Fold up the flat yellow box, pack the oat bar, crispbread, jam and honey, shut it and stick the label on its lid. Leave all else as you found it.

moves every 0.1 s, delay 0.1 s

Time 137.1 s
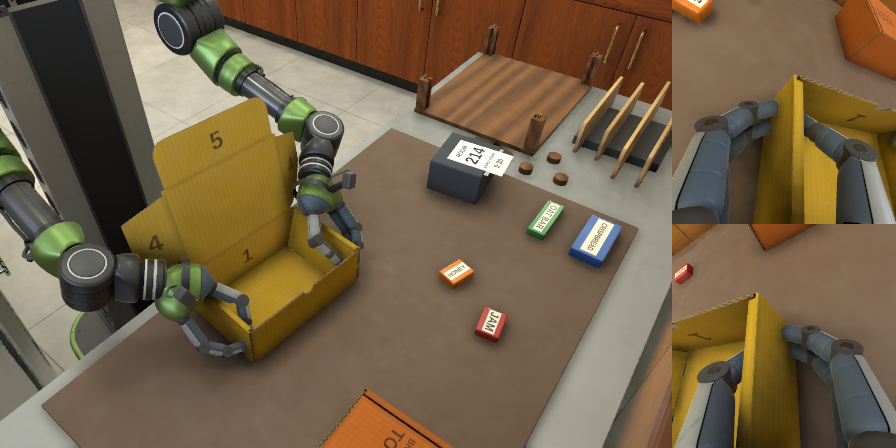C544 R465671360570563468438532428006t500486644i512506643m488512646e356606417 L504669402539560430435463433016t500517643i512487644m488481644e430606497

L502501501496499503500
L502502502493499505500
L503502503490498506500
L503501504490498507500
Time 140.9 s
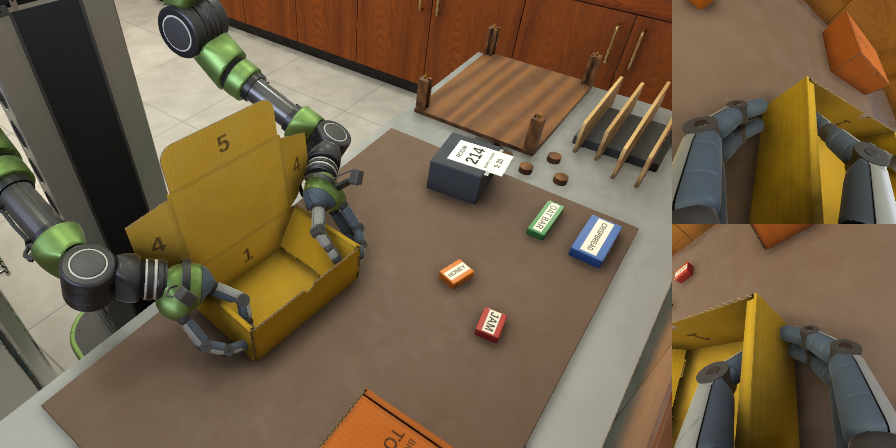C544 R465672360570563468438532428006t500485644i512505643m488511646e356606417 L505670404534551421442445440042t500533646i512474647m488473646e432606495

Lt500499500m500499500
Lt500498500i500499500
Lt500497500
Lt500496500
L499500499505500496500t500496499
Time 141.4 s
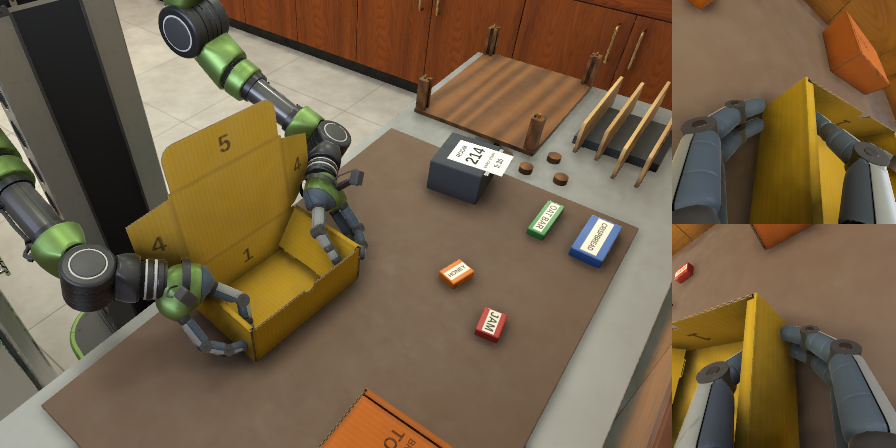C544 R465672360570563468438532428006t500485644i512505643m488511646e356606417 L505670404533551420442445440043t500533646i512473647m488472647e432606495

L498501498511500493500t500496499
L496502496516500490500t500496499
L494502494518500489500
L493501493518501489500t500497499
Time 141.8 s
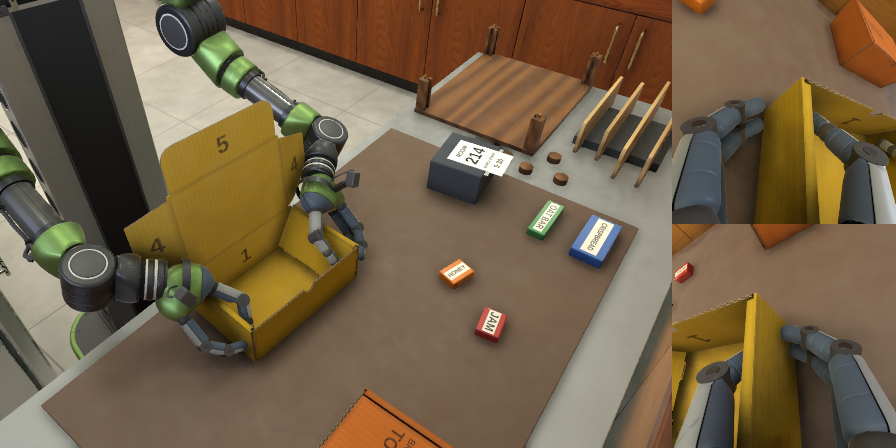C544 R465672360570563468438532428006t500486644i512505643m488512646e356606417 L504671403538559428437460434041t500530645i512472647m488472646e430606497

L493501493517501489500
Rm500495498 L495500495512500492500t500498500
L497500497507500495500
Rm500494498
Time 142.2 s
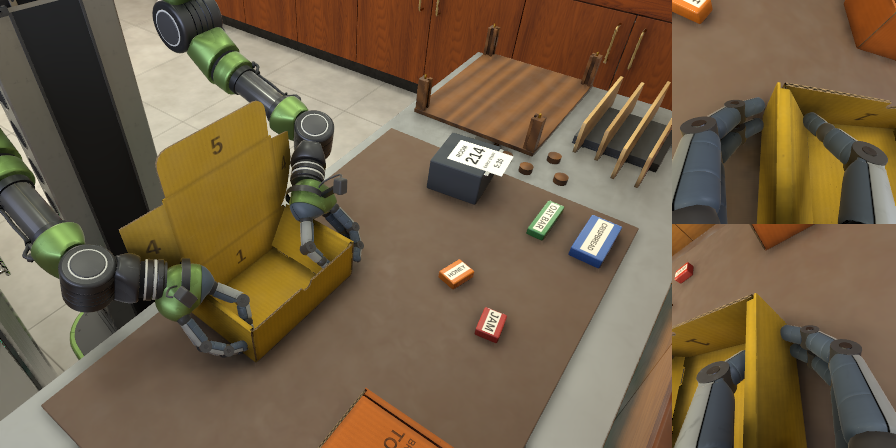C544 R465672360570563468438532428006t500486644i512505643m488513646e356606417 L502671401544565438433477429039t500528645i512472647m488471647e428606499

Lt500500501m500501500
Lt500501501
hold
Lt500498500i500503500m500502500
L501500500t500491498i500507498m500507499
L501500501t500484495i500513497m500513497
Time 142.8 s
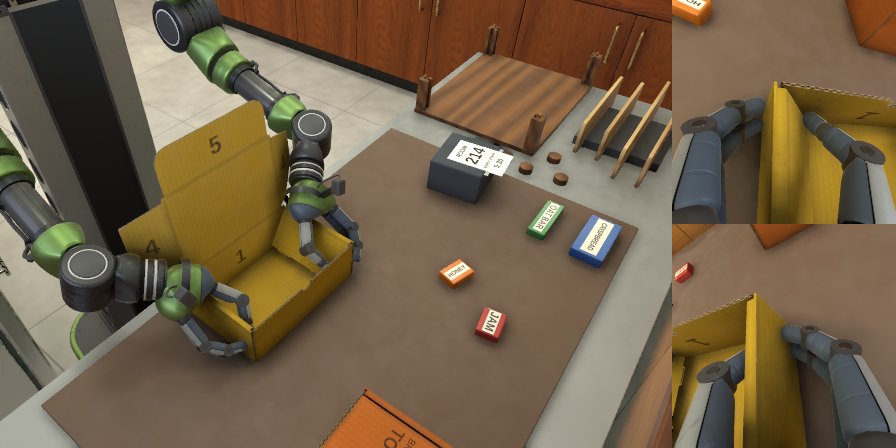C544 R465672360571563468438532428006t500486644i512505643m488512646e356606417 L502671401544565438433478429037t500527645i512474647m488472647e428606499

L502499502499500500500t500476491i500518494m500519494
L502499502t500480492i500517494m500518494
Rt500515493i500483490m500492497 L501499502498500501500t500485495i500519494m500521494
Rt500517492i500481489m500490496 L501499502m500520494
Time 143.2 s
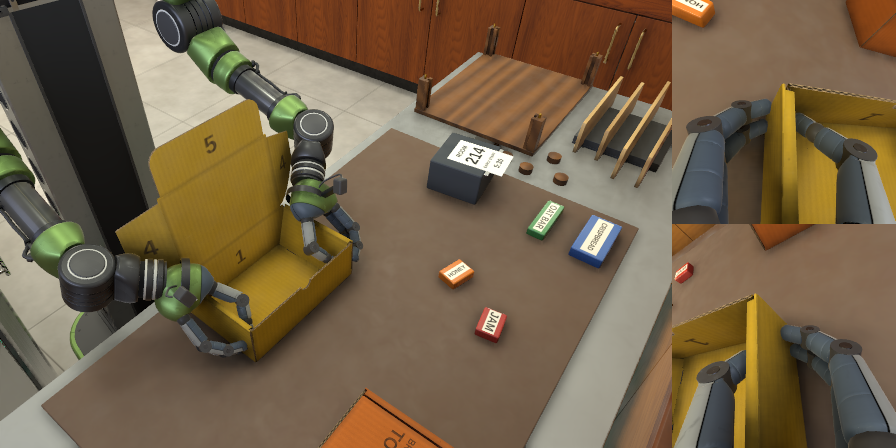C544 R465672360571563468438532428006t500486644i512505643m488512646e356606418 L503671402544565438433477429019t500515642i512480645m488478645e429606499

Rt500519491i500480488m500489496 L501499502
L501499502
Rt500518492i500481489m500491497 L502499502499499500500t500485494m500517494
Rt500518491m500490496 L502499502
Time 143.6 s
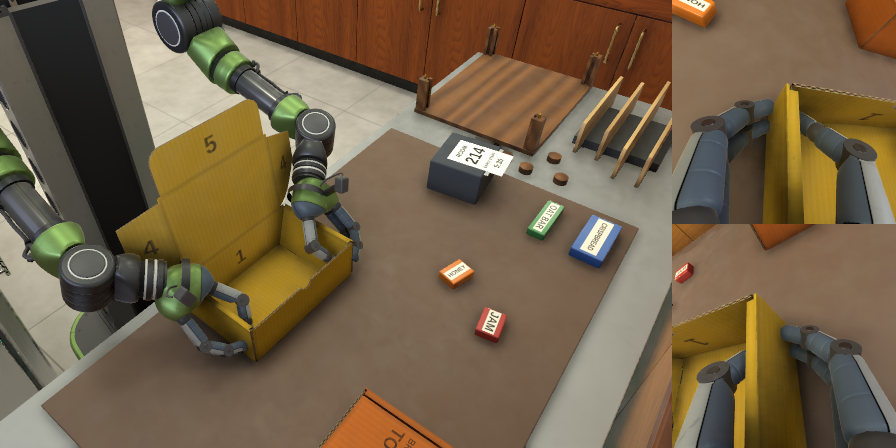C544 R465672360571563468438532428005t500486644i512505643m488512646e356606417 L504671402543564437433476430018t500517643i512483645m488480646e428606499

Rt500519491i500480488 L502499502499499501500
L502499503
L503499503499499501500
L503499503498499500500i500514495
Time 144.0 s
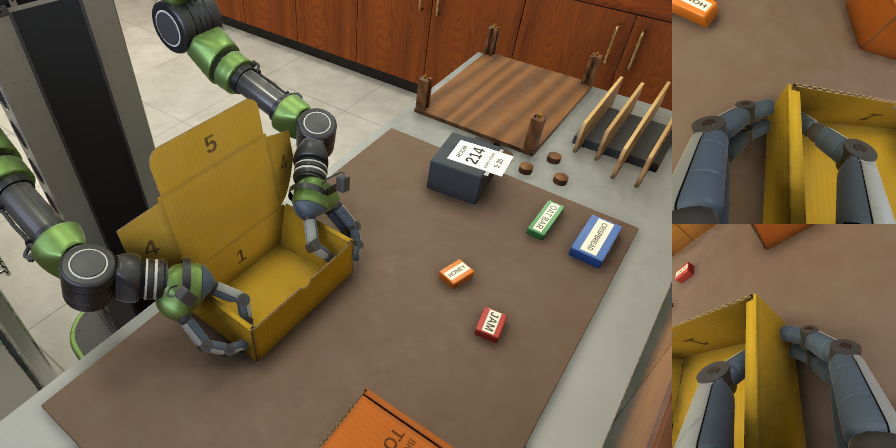C544 R465672361571563468439532428005t500486644i512504643m488512646e356606417 L504671403543564437433475430018t500517643i512483645m488480646e428606499

L503499503
L503499503
hold
L503499502498499501500
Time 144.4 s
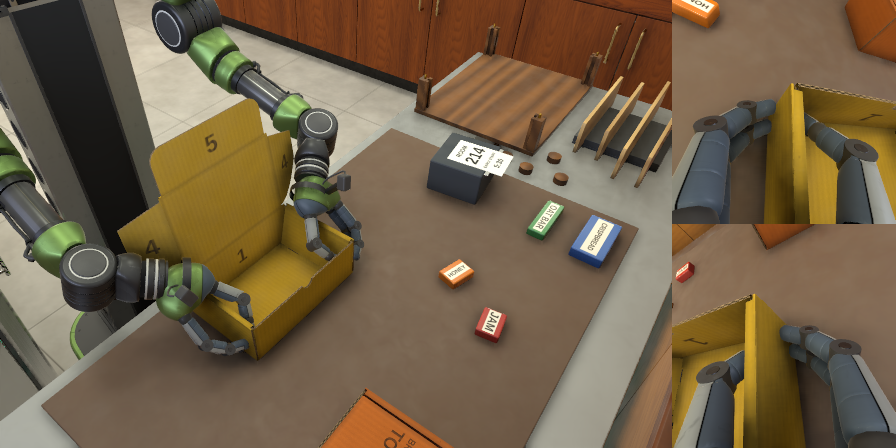C544 R465672361571563468439533428005t500485644i512504643m488511646e356606417 L504671403543563436433474430018t500518643i512485645m488482645e428606499

L503499503496499503500t500482493i500511495m500514494
L503498503493499505500
L504498504492498506500
L504497504492498505500
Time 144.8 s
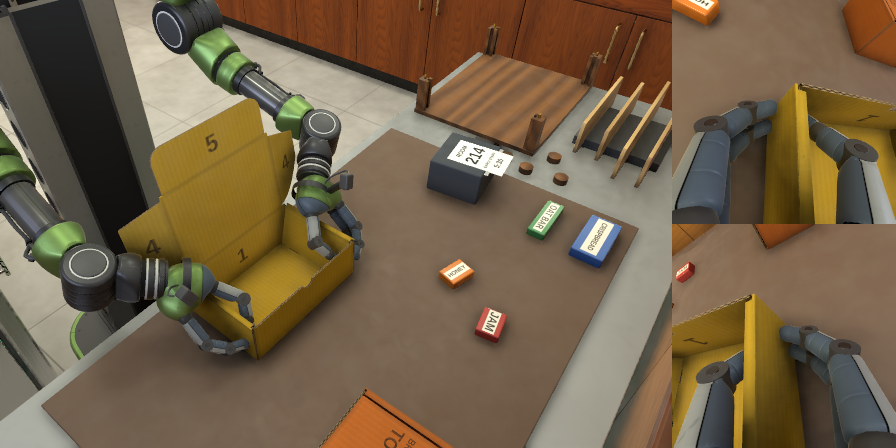C544 R465672361571563468439533428005t500485644i512504643m488511646e356606417 L505671403540562432435468432018t500519644i512486644m488482645e429606498

Li500509497
Rt500521490i500482489m500492497 L502498502497499502500
L502498502i500506498
hold
